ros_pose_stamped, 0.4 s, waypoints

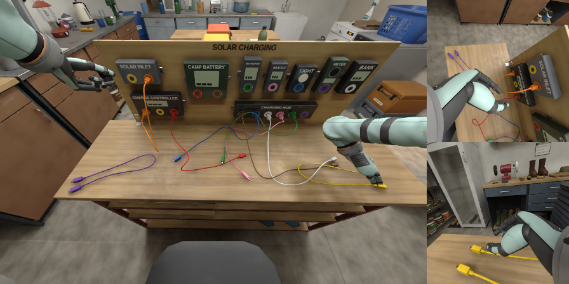R 359 -542 66, -16 -77 -61, -98 20 0, 11, tips 13 22 104, 13 56 106, 5 37 62. L 500 269 330, 70 -55 -46, 0 -64 77, 10, tips 13 -23 105, 12 -56 105, 5 -36 62. Base. Head 0 42. Camera 141 0 504, 65 0 -76, 0 -100 0
right_pose: {position: {x: 0.3586, y: -0.5418, z: 0.0660}, orientation: {x: 0.567, y: -0.697, z: 0.278, w: 0.340}}
right_gripper: {position: 0.0114}
right_thumb: {thumb_x: 0.0129, thumb_y: 0.0225, thumb_z: 0.1044}
right_index: {index_x: 0.0128, index_y: 0.0564, index_z: 0.1056}
right_middle: {middle_x: 0.0048, middle_y: 0.0366, middle_z: 0.0620}
left_pose: {position: {x: 0.5000, y: 0.2688, z: 0.3297}, orientation: {x: 0.838, y: 0.160, z: 0.344, w: 0.393}}
left_gripper: {position: 0.0103}
left_thumb: {thumb_x: 0.0129, thumb_y: -0.0231, thumb_z: 0.1047}
left_index: {index_x: 0.0124, index_y: -0.0561, index_z: 0.1050}
left_middle: {middle_x: 0.0052, middle_y: -0.0360, middle_z: 0.0617}
base: {forward: 0.0000, left: 0.0000, turn_left: 0.000}
head: {pan: 0.001, tilt: 0.741}

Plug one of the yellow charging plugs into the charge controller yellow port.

right_pose: {position: {x: 0.3511, y: -0.5960, z: 0.0132}, orientation: {x: 0.570, y: -0.694, z: 0.279, w: 0.340}}
right_gripper: {position: 0.0116}
right_thumb: {thumb_x: 0.0129, thumb_y: 0.0227, thumb_z: 0.1044}
right_index: {index_x: 0.0128, index_y: 0.0564, index_z: 0.1055}
right_middle: {middle_x: 0.0052, middle_y: 0.0368, middle_z: 0.0619}
left_pose: {position: {x: 0.5003, y: 0.2681, z: 0.3296}, orientation: {x: 0.838, y: 0.160, z: 0.343, w: 0.393}}
left_gripper: {position: 0.0099}
left_thumb: {thumb_x: 0.0133, thumb_y: -0.0239, thumb_z: 0.1040}
left_index: {index_x: 0.0128, index_y: -0.0566, index_z: 0.1053}
left_middle: {middle_x: 0.0047, middle_y: -0.0364, middle_z: 0.0615}
